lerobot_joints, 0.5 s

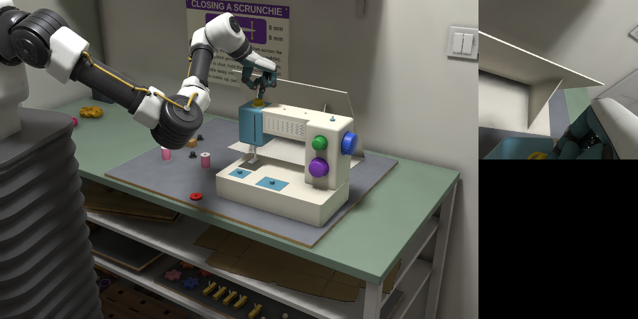R joints 16 51 107 24 -93 50, 463 -517 1088, 2 -2 -100, 72 -70 3, 0, tips 21 44 81, 17 47 124, 6 44 74, -10 40 66, -22 39 60. Torso joints 431. Base. Camera -921 -988 1570, 84 33 -42, 35 -94 -2
{"j1.pos": 16.3, "j2.pos": 51.3, "j3.pos": 106.9, "j4.pos": 24.2, "j5.pos": -92.9, "j6.pos": 50.3, "grip.pos": 0, "thumb_x.pos": 21.4, "thumb_y.pos": 44.0, "thumb_z.pos": 80.7, "index_x.pos": 17.4, "index_y.pos": 46.9, "index_z.pos": 123.8, "middle_x.pos": 5.8, "middle_y.pos": 44.0, "middle_z.pos": 74.4, "ring_x.pos": -10.2, "ring_y.pos": 40.5, "ring_z.pos": 66.0, "little_x.pos": -22.1, "little_y.pos": 38.7, "little_z.pos": 59.5, "t1.pos": 431.1, "forward.pos": 0.0, "left.pos": 0.0, "turn_left.pos": 0.0}

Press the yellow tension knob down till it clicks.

{"j1.pos": 16.3, "j2.pos": 51.1, "j3.pos": 106.8, "j4.pos": 24.1, "j5.pos": -93.0, "j6.pos": 50.2, "grip.pos": 0, "thumb_x.pos": 21.4, "thumb_y.pos": 44.0, "thumb_z.pos": 80.7, "index_x.pos": 18.3, "index_y.pos": 42.2, "index_z.pos": 122.1, "middle_x.pos": 5.8, "middle_y.pos": 44.0, "middle_z.pos": 74.3, "ring_x.pos": -10.2, "ring_y.pos": 40.7, "ring_z.pos": 66.1, "little_x.pos": -22.0, "little_y.pos": 38.7, "little_z.pos": 59.4, "t1.pos": 431.0, "forward.pos": -0.1, "left.pos": -0.1, "turn_left.pos": 0.0}
